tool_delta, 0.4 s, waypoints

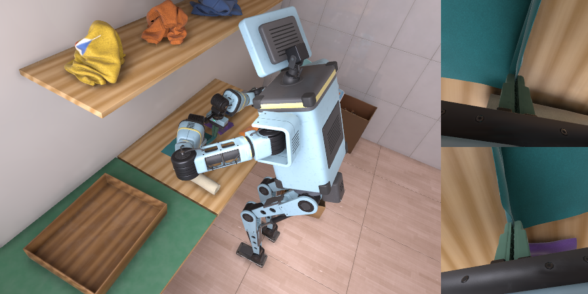R 81 1095 1230, -4 100 0, -85 -3 53, 2. L -25 1096 1066, -1 100 1, 85 2 -53, 3. Base. Camera 1149, 7 69 72, 99 -10 0

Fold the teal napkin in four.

R500529479498499500503 L499472478501500500503 B500500500
